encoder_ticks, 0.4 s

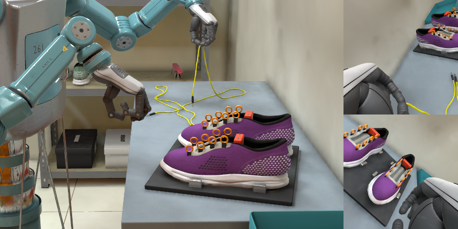R joints 35 40 -26 136 30 -104 46, 444 -221 142, 0 0 -100, 100 0 0, 4, tips 18 33 106, 18 61 108, 6 43 74. L joints 37 46 8 102 69 -98 -5, 490 378 200, -8 -19 -98, -93 37 1, 0, tips 18 -38 107, 19 -51 108, 6 -45 63. Torso joints 286. Base. Camera 839 -1374 555, -23 92 -31, 97 25 1
2445,2501,1751,3591,2391,870,2567,4,18,33,106,18,61,108,6,43,74,2464,2570,2140,3204,2834,929,1992,0,18,-38,107,19,-51,108,6,-45,63,286,0,0,2048

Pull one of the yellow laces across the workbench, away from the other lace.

2446,2501,1752,3592,2393,868,2567,4,17,32,106,17,61,108,7,43,74,2479,2584,2128,3203,2851,931,2004,0,18,-43,104,20,-45,105,6,-45,63,285,0,0,2048
